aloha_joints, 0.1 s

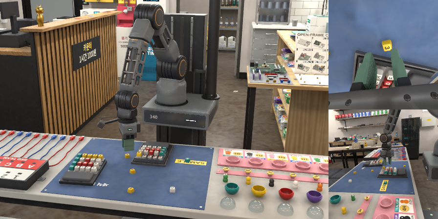R joints 11 35 121 0 24 46, 435 -73 52, 0 0 -100, -85 -53 0, 26. Torso joints 462. Base. Camera 1699 434 651, -91 -26 -31, -28 96 0
[0.194, 0.604, 2.105, 0.007, 0.428, 0.809, 0.28, 0.462, 0.000, 0.000, 0.000]

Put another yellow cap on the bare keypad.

[0.205, 0.613, 2.107, 0.006, 0.421, 0.759, 0.28, 0.462, 0.000, 0.000, 0.000]
